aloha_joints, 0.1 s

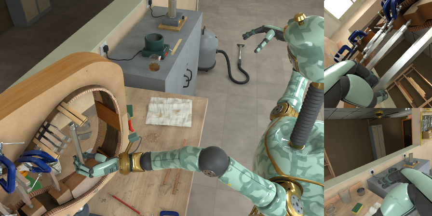R joints 37 108 -129 108 101 111 -80, 252 -325 1424, 73 38 -56, 49 -87 6, 81, tips 13 -10 103, 18 89 104, 3 90 105. L joints 130 5 12 78 38 52 55, 647 220 1273, 98 -19 6, -20 -98 6, 0, tips 14 -36 103, 17 -50 105, 4 -47 104. Torso joints 800. Camera 247 673 1921, 24 -73 -64, -95 -32 0
[2.271, 0.082, 0.212, 1.364, 0.659, 0.914, 0.961, 0.00, 0.014, -0.036, 0.103, 0.017, -0.050, 0.105, 0.004, -0.047, 0.104, 0.648, 1.892, -2.254, 1.876, 1.762, 1.932, -1.402, 1.00, 0.013, -0.010, 0.103, 0.018, 0.089, 0.104, 0.003, 0.090, 0.105, 0.800]

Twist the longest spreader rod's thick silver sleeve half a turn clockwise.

[2.280, 0.083, 0.210, 1.385, 0.658, 0.926, 0.966, 0.03, 0.014, -0.035, 0.102, 0.017, -0.052, 0.104, 0.004, -0.049, 0.103, 0.647, 1.890, -2.256, 1.875, 1.758, 1.931, -1.404, 1.00, 0.013, -0.010, 0.103, 0.018, 0.089, 0.104, 0.003, 0.090, 0.105, 0.800]
